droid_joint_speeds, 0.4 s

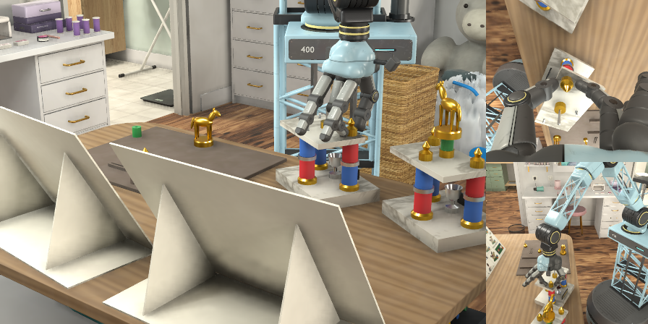R joints 6 36 14 97 -11 48 50, 754 49 169, 0 0 -100, 79 -61 0, 30, tips 0 -28 176, 30 124 158, 0 26 178, -30 124 158. Torso joints 506. Camera 2351 1 659, -94 -10 -34, -10 99 -2

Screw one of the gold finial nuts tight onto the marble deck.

[0.29, 0.06, 0.42, 0.01, -0.35, 0.05, -1.43, 0.87, 0.000, 0.013, 0.000, 0.000, 0.002, -0.002, 0.000, -0.012, 0.000, 0.000, 0.002, -0.002, -0.001]
